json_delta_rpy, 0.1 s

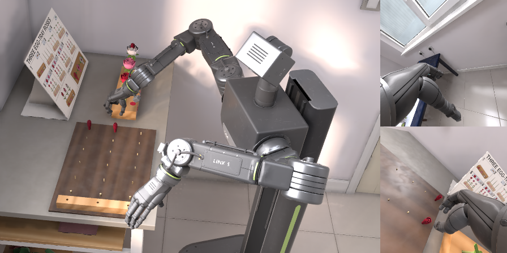R 424 -430 104, 0 0 -100, 92 -38 0, 27, tips 13 19 105, 20 59 106, 5 59 105, -8 34 56, -18 33 50. L 484 272 352, 0 0 -100, -94 -34 0, 81, tips 13 10 103, 18 -89 104, 3 -90 105, -11 -90 102, -24 -88 86. Base. Camera 726 1116 1402, -28 -71 -65, -95 29 10

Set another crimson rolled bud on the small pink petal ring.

{"right": {"position": {"x": -0.3, "y": 0.1, "z": -0.1}, "grip": 0.33}}
